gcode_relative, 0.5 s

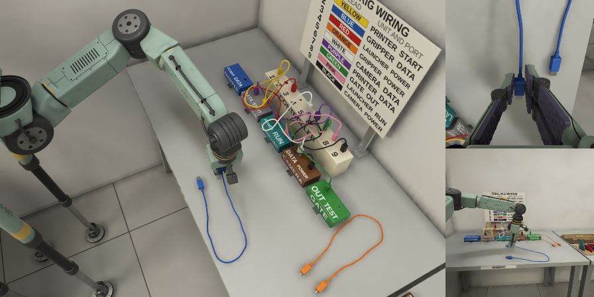R 685 -177 68, 1 21 -98, -100 6 0, 15. Base. Camera 523 -655 896, 19 54 -82, 94 -33 0

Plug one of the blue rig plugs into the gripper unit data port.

G91 G1 X2.0 Y9.0 Z9.9 A-1.0 B0.3 C-11.0 S0.1
